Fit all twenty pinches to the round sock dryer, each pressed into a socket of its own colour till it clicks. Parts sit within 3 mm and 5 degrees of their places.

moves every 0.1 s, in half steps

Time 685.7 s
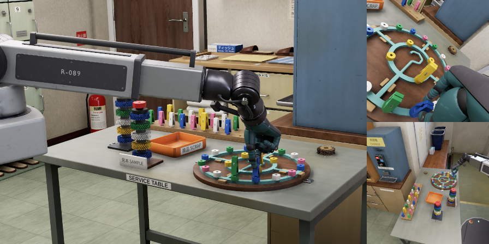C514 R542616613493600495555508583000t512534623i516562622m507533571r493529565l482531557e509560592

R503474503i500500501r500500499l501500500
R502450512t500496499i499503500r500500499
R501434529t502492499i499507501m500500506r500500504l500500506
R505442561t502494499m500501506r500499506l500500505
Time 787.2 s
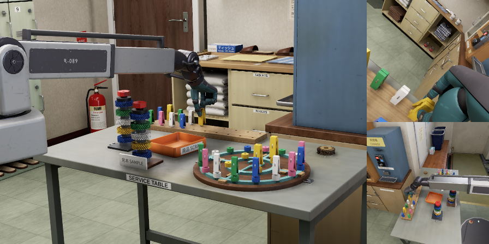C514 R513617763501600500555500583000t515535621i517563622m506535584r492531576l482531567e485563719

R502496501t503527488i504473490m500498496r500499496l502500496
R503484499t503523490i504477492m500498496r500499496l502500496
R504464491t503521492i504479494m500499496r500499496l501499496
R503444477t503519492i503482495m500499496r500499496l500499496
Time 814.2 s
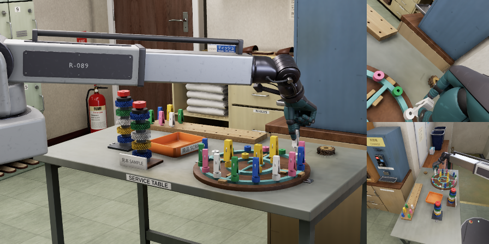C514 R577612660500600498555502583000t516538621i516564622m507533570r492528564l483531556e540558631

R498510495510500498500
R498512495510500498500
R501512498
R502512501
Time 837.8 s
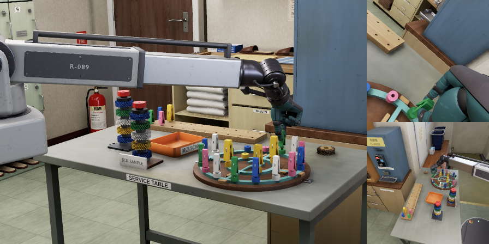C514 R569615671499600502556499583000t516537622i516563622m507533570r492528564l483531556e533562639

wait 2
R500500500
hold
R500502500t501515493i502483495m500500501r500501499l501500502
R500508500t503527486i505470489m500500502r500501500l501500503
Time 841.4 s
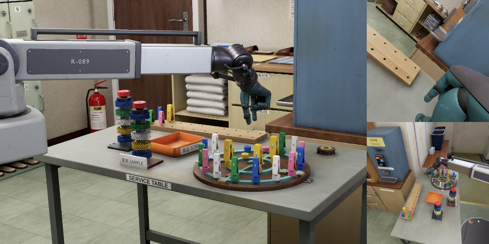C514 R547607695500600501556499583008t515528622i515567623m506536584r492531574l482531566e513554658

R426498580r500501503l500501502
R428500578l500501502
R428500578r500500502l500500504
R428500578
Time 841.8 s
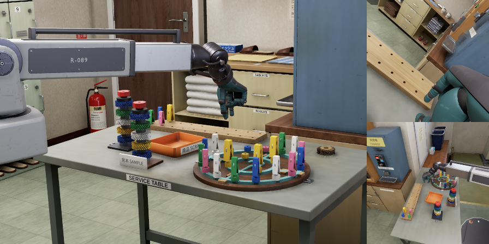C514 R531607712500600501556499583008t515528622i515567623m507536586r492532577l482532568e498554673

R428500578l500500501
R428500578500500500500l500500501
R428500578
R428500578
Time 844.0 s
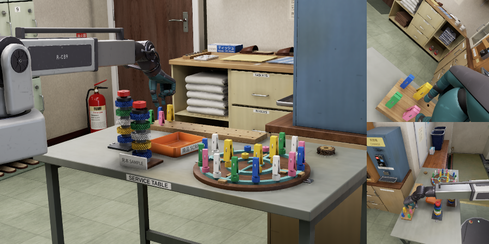C514 R477609771500600500556500583008t515528622i515567623m507536586r492531578l482532571e453556723

hold
hold
R500512500
R499524502t500502500i500498500
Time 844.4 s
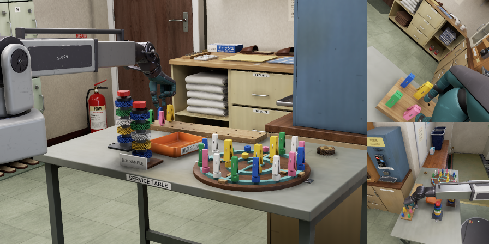C514 R476611771500600500556500583008t515528622i515567623m507536586r492531578l482532571e453557723

R501536503t500505500i501495499
R501542503t500505500i501495499
R502538501t500505500
R503526499t500505500i500502501
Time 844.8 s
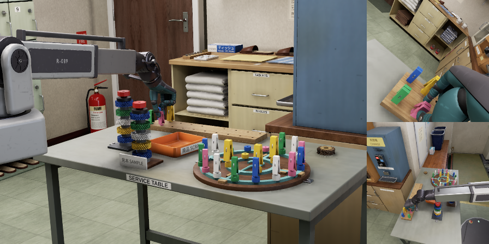C514 R476619771500600500556500583000t515534622i516562622m507536586r492531578l482532571e453564724

R503514499t500504500i499503501
R501508498t501504498i500501500l501500500
Rt502514493i502485496m500499497r500499496l501500497
R503502499t503524487i505473490m500498496l502499496
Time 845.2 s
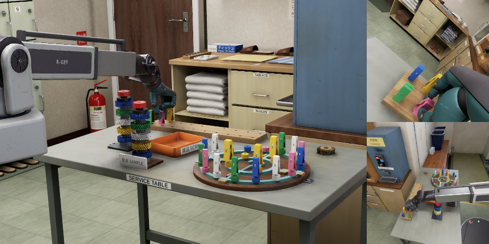C514 R476620771500600500556500583000t516537621i516563622m507536585r492531577l482532569e453565724

Rt503526486i505470488m500498496r500499496
Rm500498496r500499496l502499496
R503498499t503523489i505475491m500498496r500499496l502499496
R500488500t502519492i503480494m500499496r500499496
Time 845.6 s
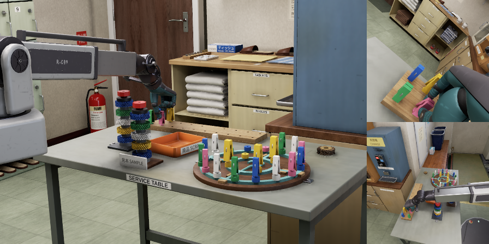C514 R477620771500600500556500583000t516538621i516563622m507533580r492530573l484530564e453565724

R503474497t501516493i503483495m500499496r500499496l501499496
R512454486t501514495i503485496m500499496r500499496
R527440472t501512495i502486496m500499496r500499496l500500497
R547446450t501511496i502487497m500499496r500499496
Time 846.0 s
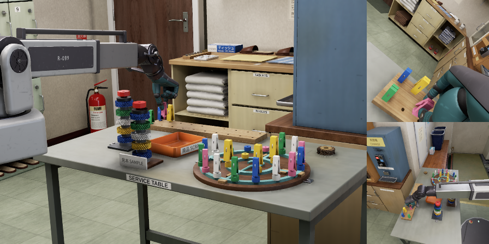C514 R480610767500600500556500583000t515537621i516563622m507532576r492529569l484530560e455558721

R563462431t501510496i501488497m500499496r500499496l500501498
R572476420m500500496r500500496
R573482418t501509497l500501499
R573488418m500500497l500501499
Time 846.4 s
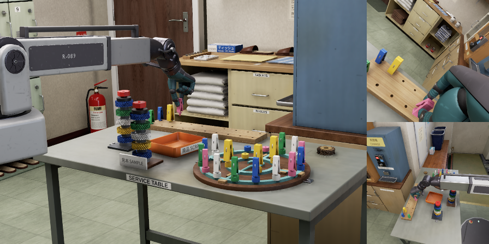C514 R495605750500600500556500583000t515537621i516563622m507532572r492528566l483531558e467552707

R576492417i502489497m500500498r499500497
R576494417t501511496i502488497
R576496417i502489497r500501498l501500500
R574498416
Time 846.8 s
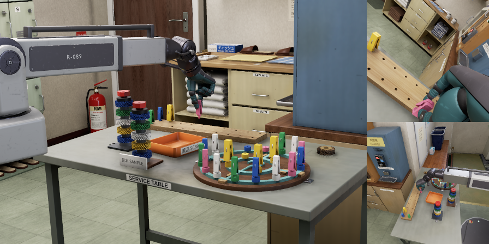C514 R512603732500600500556500583000t515536621i516562622m507532570r492529564l483531556e480551691

R573500418
R575500419
R575502419
R576502417
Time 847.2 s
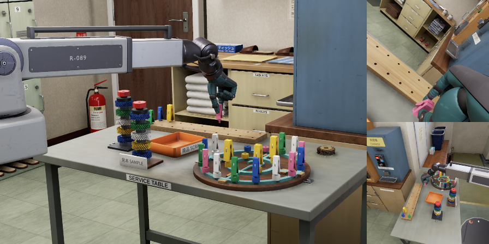C514 R528604713499600500556500583000t514536621i516562622m507532570r492529564l483531556e493551676

R574504416
R573504418
R573506418
R575508419
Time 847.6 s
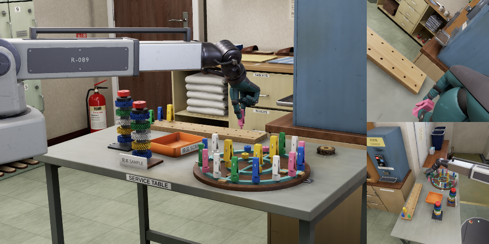C514 R544605695500600501556500583000t514536621i516562622m507532570r492529564l483531556e507552661

R574512420
R568518426
R559524436498500499500
R539528458t502511496
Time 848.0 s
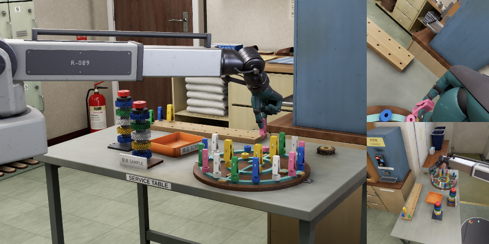C514 R557609680500600500556500583000t514536621i516562622m507532570r492529564l483531556e521555648

R517528481
R504518495
hold
hold
hold
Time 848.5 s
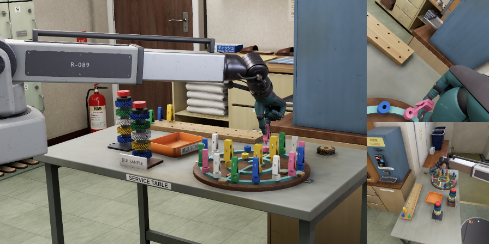C514 R558612679500600500556500583000t515536622i516562622m507532570r492529564l483531556e523559646

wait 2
R499500502
R498500504
R499500502
hold
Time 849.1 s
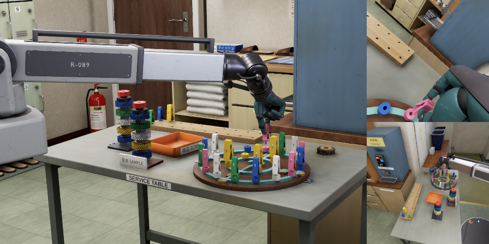C514 R558612679500600500556500583000t515536622i516562622m507532570r492529564l483531556e522558646

hold
R502506501499500502500t503510497
R502510501497500503500
R500512500
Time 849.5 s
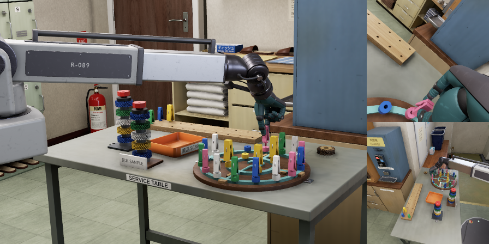C514 R558613679499600498556502583000t516536622i516562622m507532570r492529564l483531556e523559647

R499510502
R499512502
R502512501
hold
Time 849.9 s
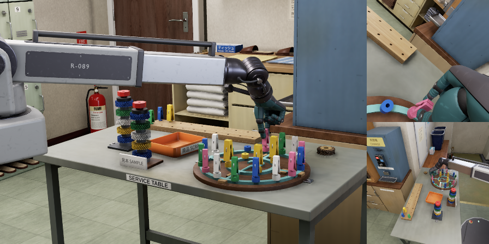C514 R558616679499600498556502583000t516536622i516562622m507532570r492529564l483531556e523561647

R500502500t500511496
hold
hold
R502508501t502515494i502485496m500500501l500500502
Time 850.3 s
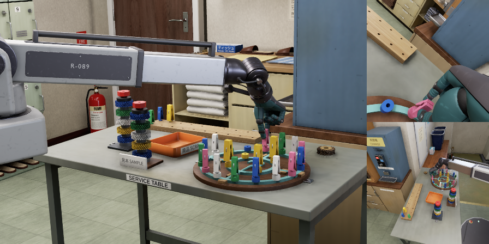C514 R558616679499600498556502583000t515536622i516562622m507532570r492529564l483531556e523561647

R502516501t504527487i505472489m500500502r499500500
R500520500t506536479i507462481
R500528500t506536479m500501500r499500499l501500501
R502530501i508462480m500500499l501500500
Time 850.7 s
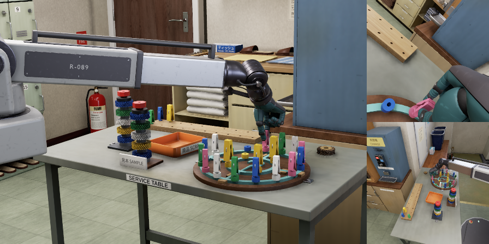C514 R558617679499600499556501583000t515537621i516562622m507533571r492529565l483531557e523563647

R502528501t506537477i507463482r500500498
R502522501m500500499
R502514501
R502514501
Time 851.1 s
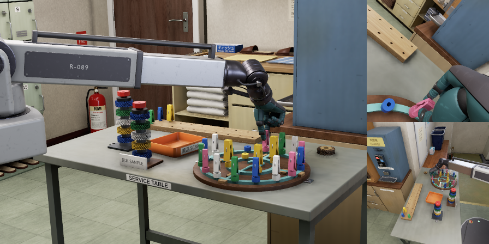C514 R558617679499600499556502583000t515538621i516562622m507533570r492529564l483531557e523563647

hold
hold
R502504501
R502496501
R502496501
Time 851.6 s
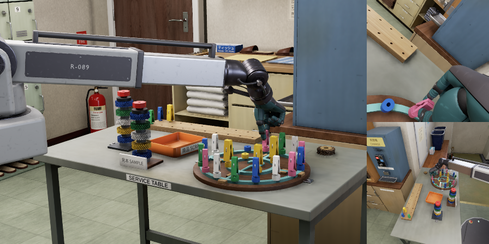C514 R558617679499600498556502583000t515537621i516561622m507533570r492529564l483531557e523562647

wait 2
Rt503521490i503480493r500500499
Rt501500500i500499500r500500501l501500500
Rt500499500i500501500r499500500l499500500
Rr500500499l499500500
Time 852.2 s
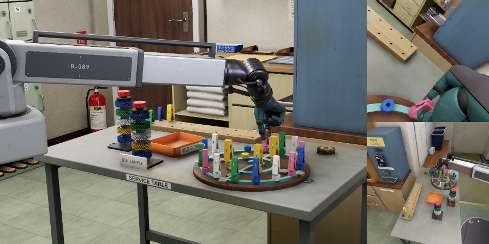C514 R558616679499600498556502583000t515535622i516563622m507533570r492529565l483531557e523562647

Rt500500499i500501500r500500499l500500501
Rt500500499l501500500
Rt500497499i500504500
Rt500497500i500503500
Rt500497500m500500501r500500501l500500501
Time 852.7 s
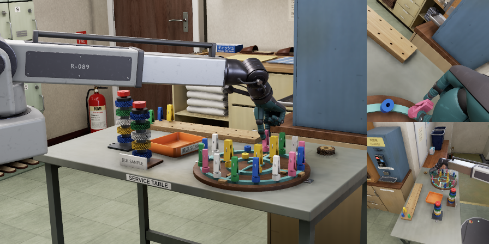C514 R558616679499600498556502583003t515532621i516566623m507533570r492529564l482531556e523562647

Rt500495501i500503500m500502505r499501505l500500505
Rt500495501i499503500m500501510r499501506l500501509
Rm499502512l500500506
R500494500m499501507r500500506l500501508
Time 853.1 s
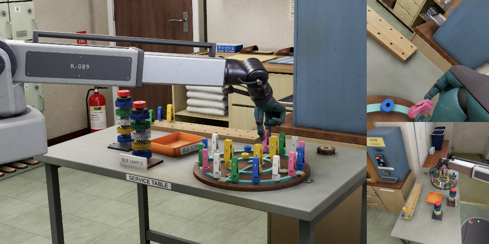C514 R558616679499600498556502583009t515527622i515569623m507534581r492530571l482531563e523562647

R500484500i500499500m499502505r500500505l500501505
R494470510m500501503r500500505
R483458525m500501503r500501503l500501502
R467462547m500501503l500501502
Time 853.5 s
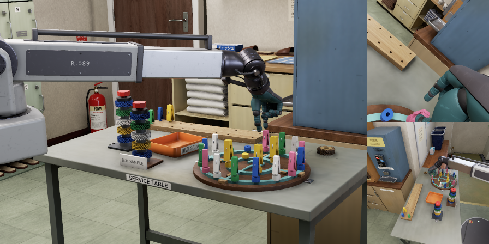C514 R555609683499600498556502583010t515527622i515568623m506536584r492530577l482532568e521556649

R452478569r500501502l500500503
R440490586m500501502
R436494590
R437496589m500500501
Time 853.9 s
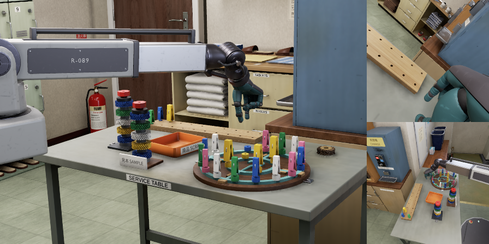C514 R542607701499600498556503583011t515527622i515568623m506537587r492531578l481532570e510553663

R437498589
R437500589503500499500
R437500589
R437498589
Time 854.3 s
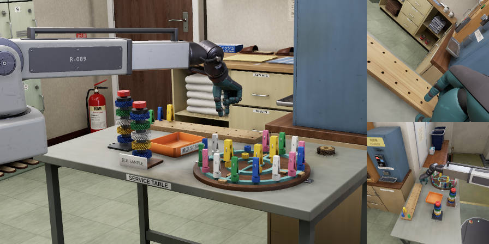C514 R528607721499600499556502583010t515527622i515568623m506536587r492531578l481532571e498553679

R437498589
R437500589
R437500589
R438500587
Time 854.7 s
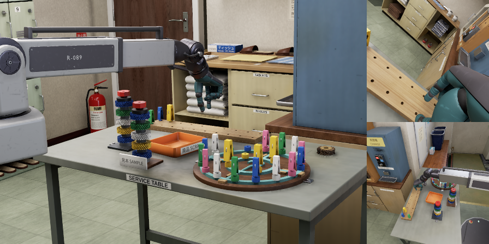C514 R514606740499600498556502583010t515527622i515568623m506536587r492531578l481532571e486553696

R440500588503500499500
R440502588
R438502587
R437502589
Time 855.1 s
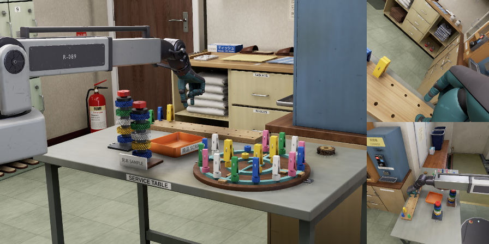C514 R500607760500600499556501583010t515527622i515568623m506536587r492531578l481532571e475554713

R437502589
R440502586
R446504577
R455506561
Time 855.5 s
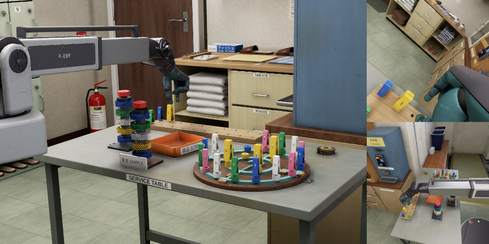C514 R487608778500600499556501583010t515527622i515568623m506536587r492531578l481532571e464554730

R470506542
R484506524
hold
hold
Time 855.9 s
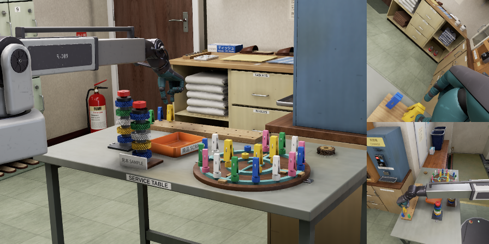C514 R484609783500600499556501583010t515527622i515568623m506536587r492531578l481532571e460556736

hold
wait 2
R503498497
hold
R503500497
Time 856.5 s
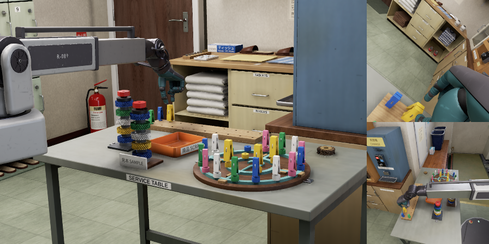C514 R484609782500600499556501583010t515527622i515568623m506536587r492531578l481532571e460556735

R503500499
hold
R502500501
R501508503502498501500
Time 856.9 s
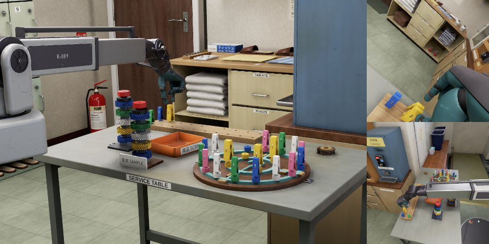C514 R484609782500600500556500583010t515527622i515568623m506536587r492531578l481532571e460556735

R501516503t500502500i500501500
R501524503t500505500i500498500
R500528500t500505500
R501524498t500505500
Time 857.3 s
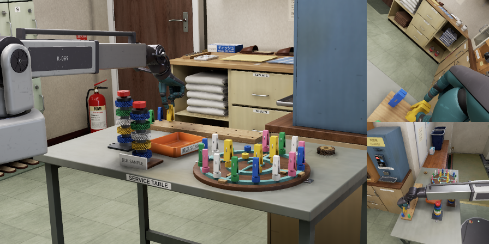C514 R484614783500600500555500583005t515531622i516567623m506536587r492531578l481532571e461560736

R503520499t500505500i500497500
R503514499t500504500i500497500
R503508499t500504500
R501504498t500504498i500496499r500500499
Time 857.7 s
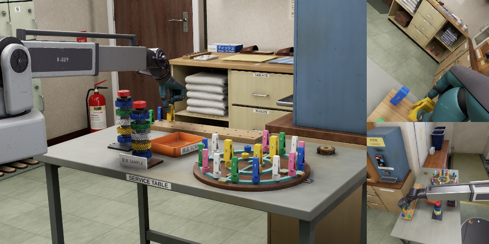C514 R484617783500600500555500583001t515535622i515565623m506536587r492531578l481532571e461563736

Rt502516493i503484496m500499496r500499497l501500498
Rt504527486i505472490m500498496r500499496l502499496
R502502501t504530484i506468488m500498496r500499496
R502500501t503526487i504471490m500498496r500499496l502500496
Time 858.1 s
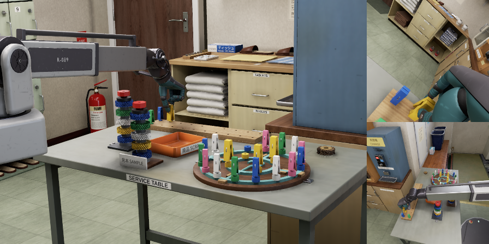C514 R484617783500600500555500583000t515537621i516564622m506535583r492530575l483531567e461563736

R502490501t503521490i504476492m500498496r500499496l502500496
R503478497t502518492i503479494m501499496r500499496
R509456484t503516493i501482495m501499496r500499496l501499496
R516442468t503515494i503484496m500499496r500499496l500499496
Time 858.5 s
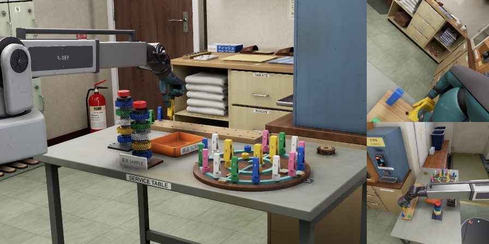C514 R485610781500600500555500583000t515536621i516564622m507533578r492529571l484531562e461559734

R528446442t502514494i502485496m500499496r500499496
R541462417t502513495i502486497m500499496r500499496l500500497
R548474405t502512495m500499496r500499496
R547484403i502487497m500500496l500501498
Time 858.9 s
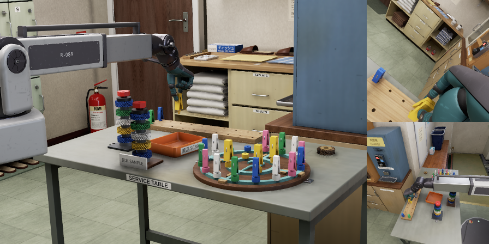C514 R494603763500600501555500583000t515535621i516563622m507532573r492528567l483530558e467551719

R547488403r500500497
R549492403i501489497m500500497
R550494402t501513496m500500498
R548496401r500501498
